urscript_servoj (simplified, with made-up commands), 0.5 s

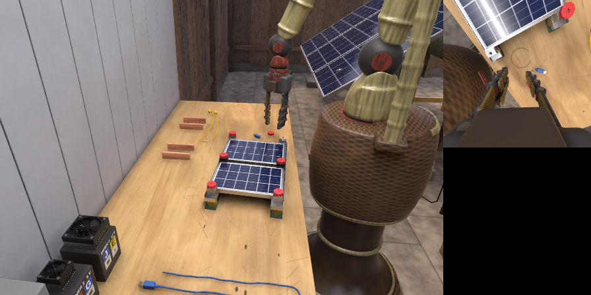R joints -1 -9 42 125 2 22 -76, 346 10 100, 0 1 -100, 97 -25 0, 43. Torso joints 185. Base. Camera 136 1117 584, 32 -82 -47, -93 -36 -1
servoj([-0.0160, -0.1628, 0.7307, 2.1856, 0.0352, 0.3876, -1.3322])
rq_move(172)
set_torso([0.185])
set_base([0.000, 0.000, 0.0000])

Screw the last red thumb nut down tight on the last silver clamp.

servoj([0.1983, -0.0459, 0.7689, 2.0816, -0.0135, 0.3340, -2.0055])
set_base([0.000, 0.000, -0.0001])
